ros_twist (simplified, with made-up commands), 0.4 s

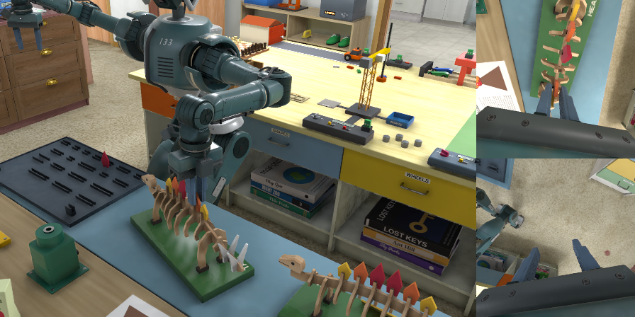R 367 -480 280, 0 1 -100, 71 -71 -1, 61. L 406 590 177, 0 -1 -100, -100 8 0, 15. Base. Camera 906 1267 745, -59 -64 -49, -75 67 3

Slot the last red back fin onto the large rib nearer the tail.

right_twist: {linear: {x: 0.000, y: 0.000, z: 0.000}, angular: {x: 0.00, y: 0.00, z: 0.00}}
right_gripper: {position: 0.061}
left_twist: {linear: {x: 0.000, y: -0.024, z: 0.113}, angular: {x: 0.00, y: 0.00, z: 0.02}}
left_gripper: {position: 0.015}
cmd_vel: {linear: {x: 0.000, y: 0.000}, angular: {z: 0.000}}
